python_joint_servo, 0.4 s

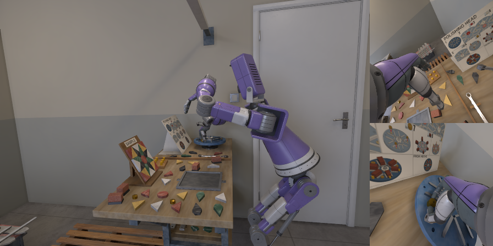R joints 93 68 -67 120 46 -107 107, 475 -358 72, 0 0 -100, 44 -90 0, 14, tips 17 26 107, 17 66 109, 7 45 63, -11 42 56. L joints 134 4 -62 92 66 -115 77, 479 -79 343, 0 0 -100, -100 0 0, 96, tips 15 12 123, 21 -106 124, 4 -106 125, -13 -107 122. Torso joints 393. Base. Camera 228 1347 480, 22 -96 -15, -98 -21 -5
right.servo_j([1.624, 1.181, -1.161, 2.088, 0.799, -1.868, 1.863])
right.gripper.move(0.014)
right.move_thumb(0.017, 0.026, 0.107)
right.move_index(0.017, 0.066, 0.109)
right.move_middle(0.007, 0.045, 0.063)
right.move_ring(-0.011, 0.042, 0.056)
left.servo_j([2.335, 0.072, -1.081, 1.607, 1.156, -2.007, 1.343])
left.gripper.move(0.096)
left.move_thumb(0.015, 0.012, 0.123)
left.move_index(0.021, -0.106, 0.124)
left.move_middle(0.004, -0.106, 0.125)
left.move_ring(-0.013, -0.107, 0.122)
torso.move(0.393)
base.move(0.000, 0.000, 0.000)

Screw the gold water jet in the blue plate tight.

right.servo_j([1.547, 1.458, -1.136, 2.149, 0.907, -1.197, 1.107])
right.gripper.move(0.018)
right.move_thumb(0.016, 0.024, 0.106)
right.move_index(0.017, 0.070, 0.108)
right.move_middle(0.007, 0.044, 0.071)
right.move_ring(-0.010, 0.041, 0.063)
